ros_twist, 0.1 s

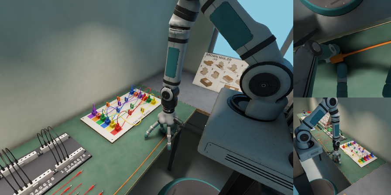R 339 -41 775, -9 1 -100, 97 21 -8, 87, tips 0 -20 147, 112 -36 129, 68 93 131, -11 15 146, -96 -31 141. Base. Camera 162 532 1367, 41 -74 -54, -85 -52 7

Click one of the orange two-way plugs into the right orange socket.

twist: {linear: {x: -0.001, y: -0.006, z: 0.001}, angular: {x: 0.00, y: 0.00, z: 0.00}}
gripper: {position: 0.092}
thumb: {thumb_x: 0.000, thumb_y: 0.000, thumb_z: 0.000}
index: {index_x: 0.000, index_y: 0.000, index_z: 0.000}
middle: {middle_x: 0.000, middle_y: 0.000, middle_z: 0.000}
ring: {ring_x: -0.005, ring_y: 0.012, ring_z: 0.006}
little: {little_x: 0.000, little_y: 0.000, little_z: 0.000}
cmd_vel: {linear: {x: 0.000, y: 0.000}, angular: {z: 0.00}}
